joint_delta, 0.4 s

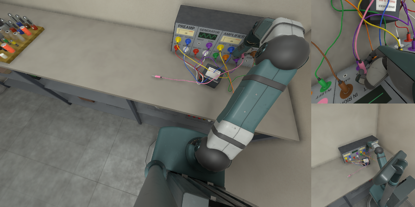R joints 14 44 70 46 -125, 717 -198 958, 45 -62 -64, -8 69 -72, 3, tips 19 33 106, 19 58 107, 7 45 62. Torso joints 591. Base. Camera -2 189 1519, 40 11 -91, 26 -96 0

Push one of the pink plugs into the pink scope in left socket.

R500503496501500497t502508496i501493496m500500500
